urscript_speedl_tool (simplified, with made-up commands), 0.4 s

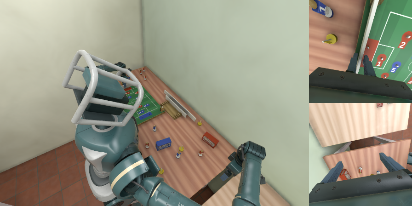R 379 716 246, 0 100 0, -83 0 -55, 110. L -277 864 1073, -1 100 1, 54 1 -84, 19. Base. Camera 925, 1 72 70, 100 -1 0

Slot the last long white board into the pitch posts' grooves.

right: speedl(in_tool([0.000, 0.000, 0.000, 0.00, 0.00, 0.00]), a=5)
right: rq_move(0)
left: speedl(in_tool([0.012, 0.025, -0.197, -0.02, 0.00, 0.15]), a=5)
left: rq_move(210)
set_base([0.000, 0.000, 0.000])
